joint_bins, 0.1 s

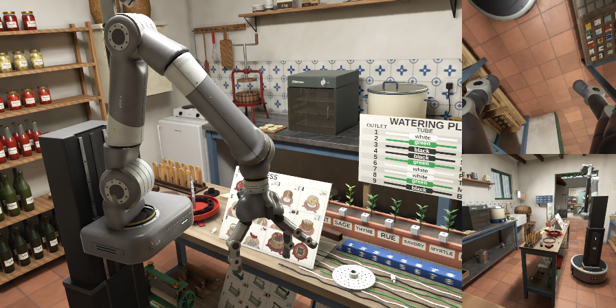R joints -16 6 -9 133 -17 44 -51, 444 30 259, 7 -7 -100, 63 77 -1, 112, tips 0 -72 176, 30 125 157, 0 63 178, -30 125 157. Torso joints 836. Base. Camera 809 -739 799, -47 83 -30, 88 47 -8

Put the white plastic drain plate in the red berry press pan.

121 134 128 124 125 128 161 159 128 130 128 128 128 128 128 125 128 128 128 128 128 128 128 128
